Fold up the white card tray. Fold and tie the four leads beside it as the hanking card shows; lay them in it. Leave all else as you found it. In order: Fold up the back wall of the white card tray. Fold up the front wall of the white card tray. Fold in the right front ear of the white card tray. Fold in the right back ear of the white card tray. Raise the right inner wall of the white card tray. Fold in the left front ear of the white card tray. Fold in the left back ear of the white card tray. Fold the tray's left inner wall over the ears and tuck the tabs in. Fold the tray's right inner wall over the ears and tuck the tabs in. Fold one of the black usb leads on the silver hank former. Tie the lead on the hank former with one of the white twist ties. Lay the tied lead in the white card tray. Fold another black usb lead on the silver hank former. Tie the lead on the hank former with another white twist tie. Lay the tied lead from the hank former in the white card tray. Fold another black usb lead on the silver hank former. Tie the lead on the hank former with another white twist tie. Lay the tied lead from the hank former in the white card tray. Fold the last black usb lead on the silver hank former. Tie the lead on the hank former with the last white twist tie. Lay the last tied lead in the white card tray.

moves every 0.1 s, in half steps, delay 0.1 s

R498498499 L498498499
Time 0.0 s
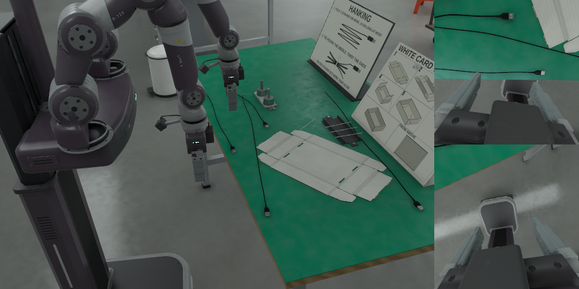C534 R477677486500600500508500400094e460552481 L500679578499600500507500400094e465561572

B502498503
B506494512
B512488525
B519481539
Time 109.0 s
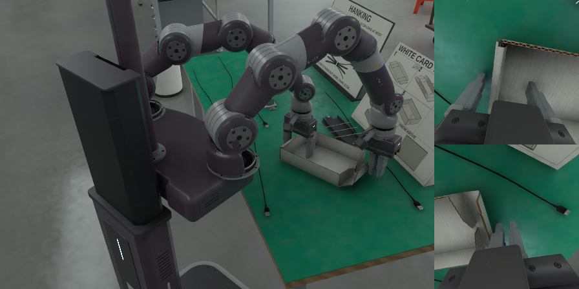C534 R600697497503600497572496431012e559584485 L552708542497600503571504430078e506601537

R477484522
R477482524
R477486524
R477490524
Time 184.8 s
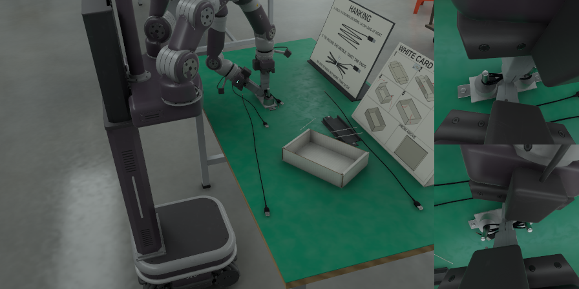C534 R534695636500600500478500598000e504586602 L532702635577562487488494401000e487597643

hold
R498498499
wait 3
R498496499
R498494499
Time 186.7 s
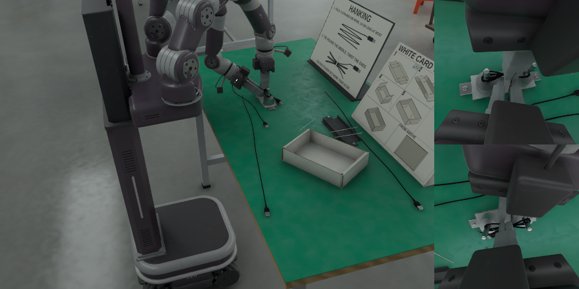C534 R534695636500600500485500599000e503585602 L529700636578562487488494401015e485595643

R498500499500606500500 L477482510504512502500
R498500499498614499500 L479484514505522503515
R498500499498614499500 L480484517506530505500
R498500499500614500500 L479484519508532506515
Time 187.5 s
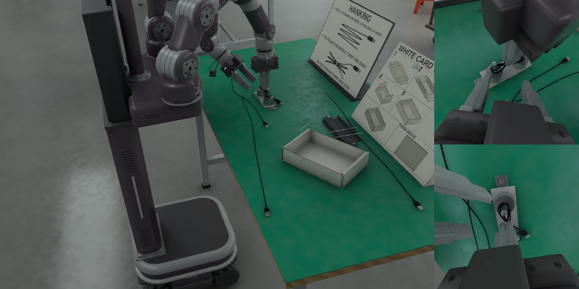C534 R534695636500600500599500510000e503585602 L520694642566568467455500411060e479585661

R498500499500614500500 L498498499
R499498497500616500500
R499498497500616500500
R498498499500616500500
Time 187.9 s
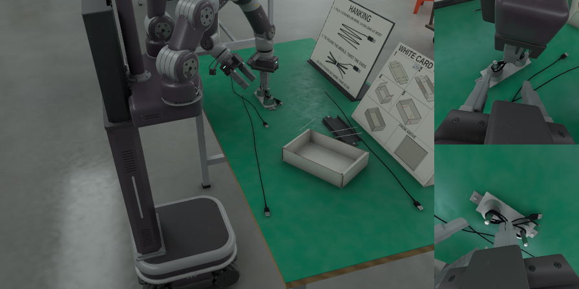C534 R534695635500600500574500433000e503585602 L520694642565568466454500411060e479585661

R498498499500614500500
R498498499500614500500
R499498497500616500500
R499498497500616500500
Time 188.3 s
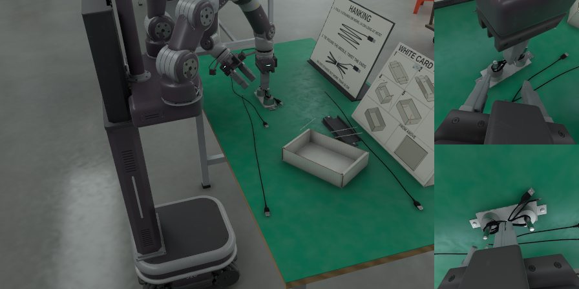C534 R534695636501600500501500400000e503585602 L520694643565568466454500411060e479585661

R499498497500614500500
R498498499500614500500
R498498499500616500500
R498500499500616500500
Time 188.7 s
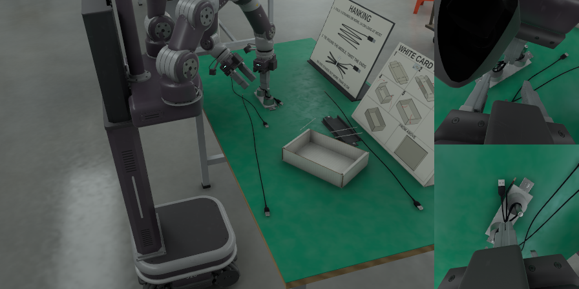C534 R534695636500600500420500440000e503585602 L520694643565568466454500411060e479585661

R498500499500614500500
R499498497500614500500
R499498497500614500500
R498498499500614500520
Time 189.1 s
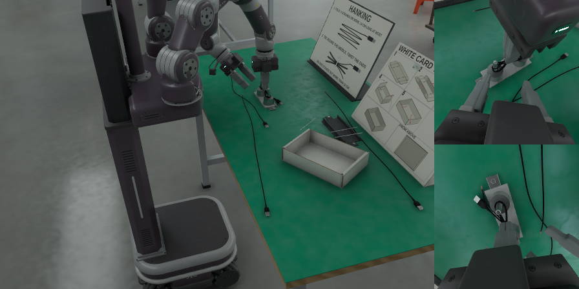C534 R534695636500600500400500508000e503586602 L520694643565568466454500411060e479585661

R498498499498586499500
R498498499498542499500
hold
R499498497501500498512
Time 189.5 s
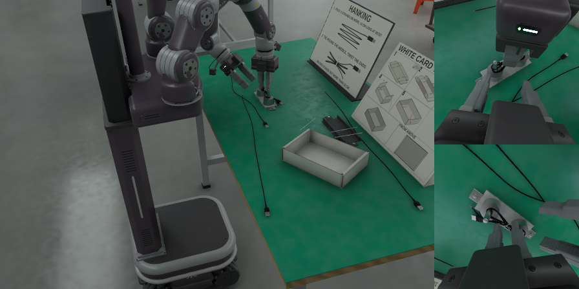C534 R534695636500600499411500546020e503586602 L520694643565568466454500411060e479585661

R499484497
R498462499
R498460499500470500500
R498478499500422500500
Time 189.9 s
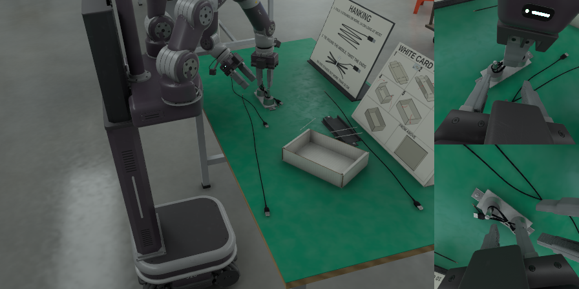C534 R534689636501600500405501532032e502582600 L520694642565568466454500411060e479585661

R499494497500390500500
R498498499501380503500
R498498499501378503500
R498500499500378500500
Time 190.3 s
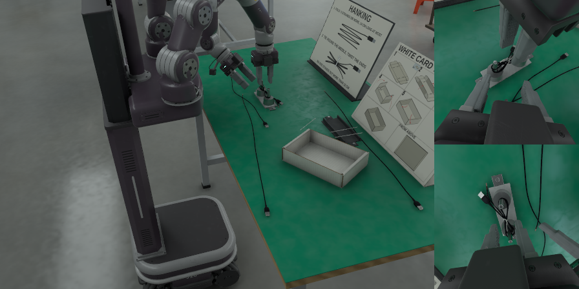C534 R534689636500600500409500458032e502582600 L520694643565568466454500411060e479585661

R499500497501378498500
R499498497500378500500
R499498497500380500500
R498498499502380501500
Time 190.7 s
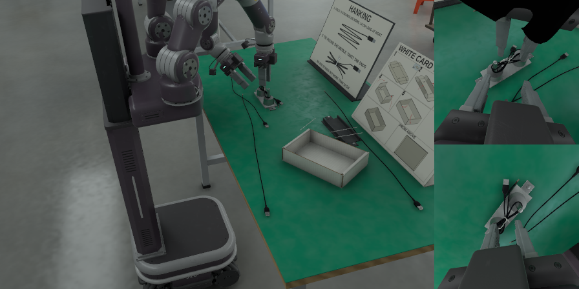C534 R534689635500600500485500401032e502582600 L520694642565568466454500411060e479585661

R498498499502378501500
R498498499500378500500
R498498499500378500500
R498498499500378500500
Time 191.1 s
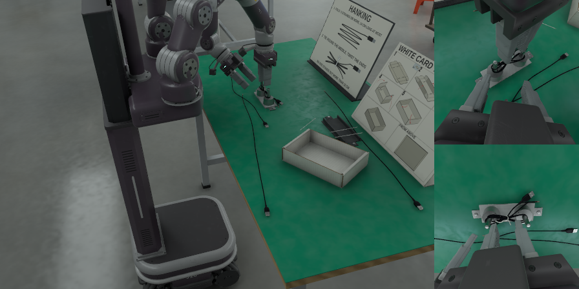C534 R534689636500600500558500419032e502582600 L520694642565568466454500411060e479585661

R499498497500378500500
R499498497500380500500
R498498499500380500500
R498498499500378500500
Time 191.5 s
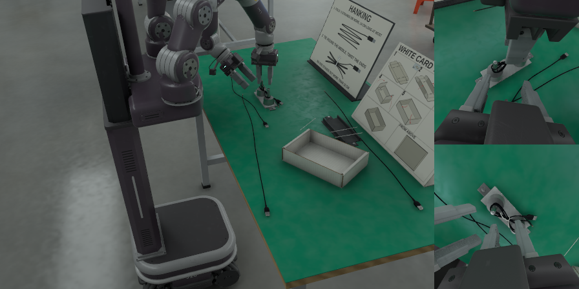C534 R534689636500600500600500492032e502582600 L520694642565568466454500411060e479585661

R498500499502378501500
R499500497502378501500
R499498497501378498500
R499498497501378498500
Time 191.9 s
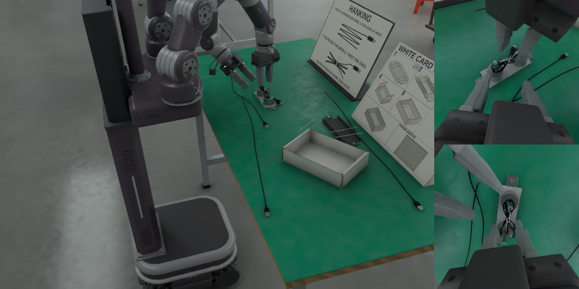C534 R534689636500600500561500579032e502582600 L520694642565568466454500411060e479585661

R498498499500380500500
R498498499500380500500
R498502499502378501500
R499508497502378501500
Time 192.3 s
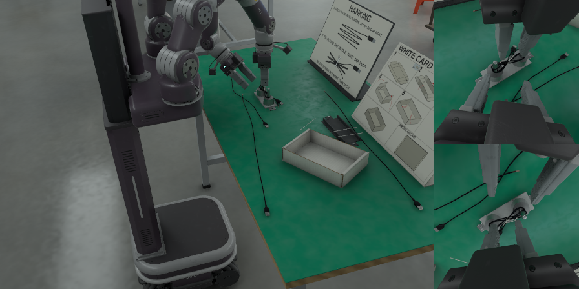C534 R534690636500600500489500599032e502582600 L520694643565568466454500411060e479585661

R499508497500410500500
R498504499501456498500
hold
hold
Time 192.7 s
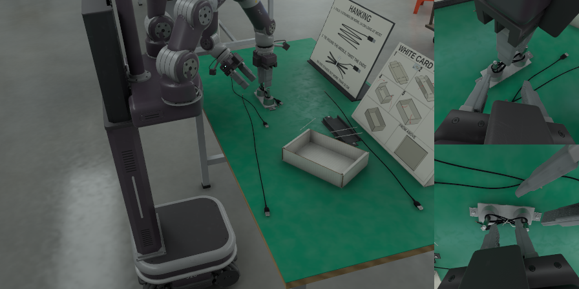C534 R534691636500600500450500586032e502583600 L520694643565568466454500411060e479585661

R499498497500508500486
R499496497500542500500
R498496499500580500500
R498496499500600500500
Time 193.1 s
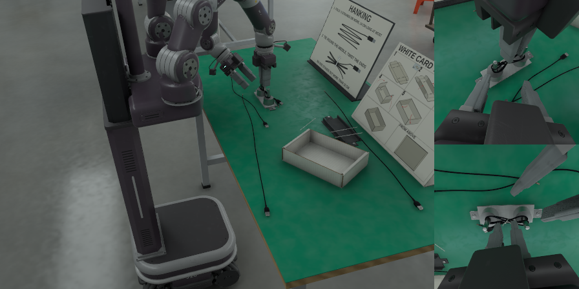C534 R534691636500600500486500599018e502583600 L520694642565568466454500411060e479585661

R498498499500604500500
R499498497500604500500
R499498497500604500500
R501498498500604500500
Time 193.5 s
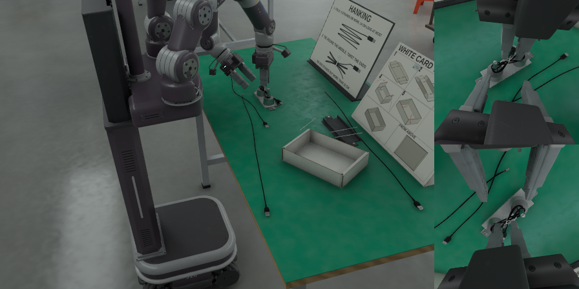C534 R534691635500600500549500587018e502583600 L520694642565568466454500411060e479585661

R500498500500604500500
R498498499500602500500
R498500499500596500500
R498510499500562500500
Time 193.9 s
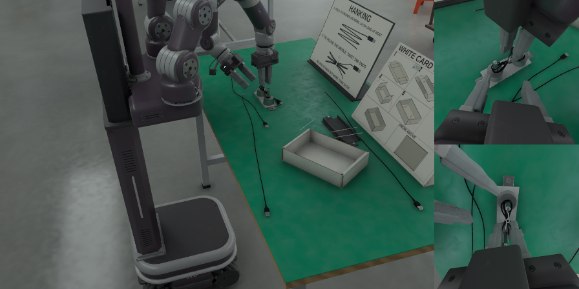C534 R534691636500600500595499532018e502583600 L520694642565568466454500411060e479585661

R499520497500524500500
R499524497
R499524497500500500482
R498514499
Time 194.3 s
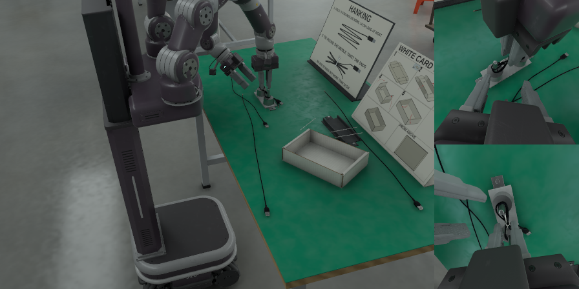C534 R534696635500600500598500521000e503586601 L520694643565568466454500411060e479585661

hold
hold
hold
hold
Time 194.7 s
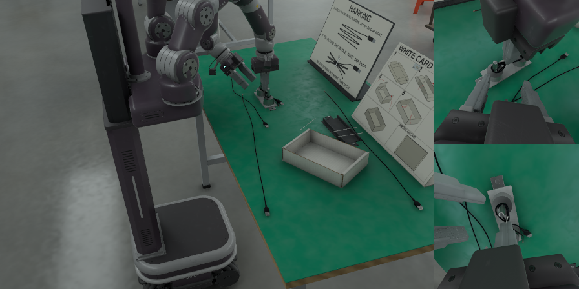C534 R534696636500600500598500521000e503586602 L520694642565568466454500411060e479585661

hold
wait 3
R498498499500546500500
R498496499500594500500
R498496499500616500500
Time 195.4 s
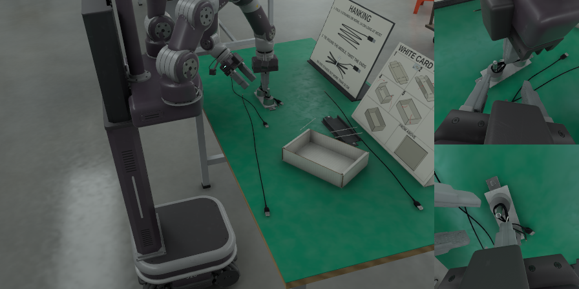C534 R534696636500600500599500489000e503586602 L520694642565568466454500411060e479585661

R499494497500618500500
R499494497500618500500
R498496499500618500500
R498498499500618500500
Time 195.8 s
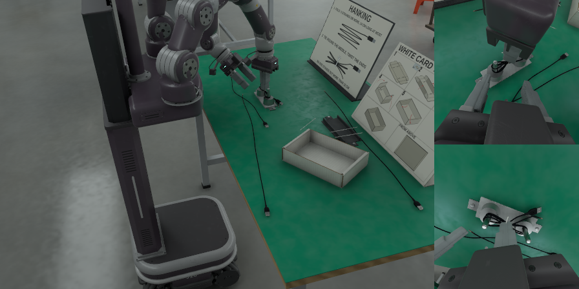C534 R534695636500600500558500418000e503586601 L520694642565568466454500411060e479585661

R498498499500618500500
R499498497500618500500
R498498499500618500500
R498498499500618500500
